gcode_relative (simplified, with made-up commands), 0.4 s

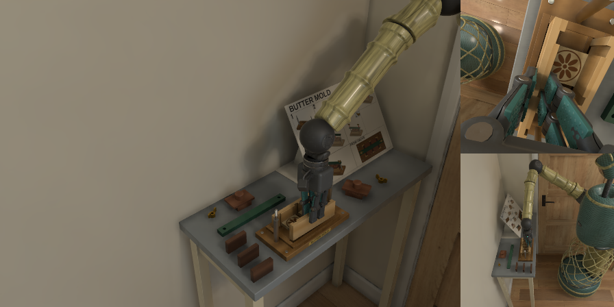R 649 -8 76, -5 7 -100, 96 -26 -7, 13. Camera 301 778 805, 53 -66 -53, -80 -59 -6

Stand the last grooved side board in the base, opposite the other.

G91 G1 X-4.3 Y0.8 Z-5.2 A-1.6 B-2.6 C0.0 S7.5
